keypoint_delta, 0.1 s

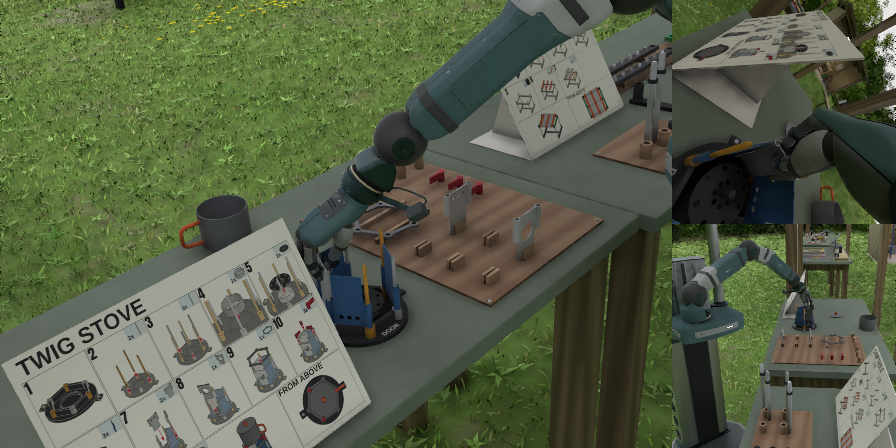R -83 637 1006, -15 96 25, -92 -4 -39, 0, tips 14 40 125, 21 54 125, 4 52 125. Base. Camera 737, -5 49 87, 100 10 0

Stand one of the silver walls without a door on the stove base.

R501506500499501500499501500t499510497i499493497m501496498 B500500500
